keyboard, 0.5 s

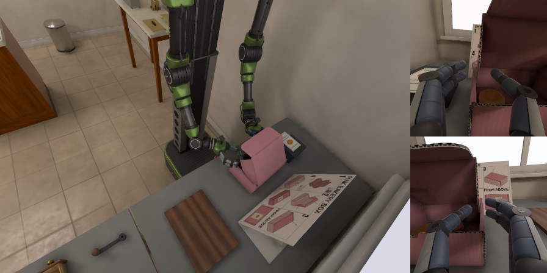R 245 771 442, 65 -14 -74, -75 -5 -65, 23, tips 0 -21 145, 12 20 147, -12 20 146. L 435 775 571, 60 -14 -78, -79 2 -61, 44, tips 0 31 146, 12 -30 147, -12 -30 146. Base. Camera 887, 9 80 60, 99 -11 0

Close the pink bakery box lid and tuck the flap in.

R> a21 r9 s9 k12 q11 j11 L> a31 r21 w40 i3 e5 l2
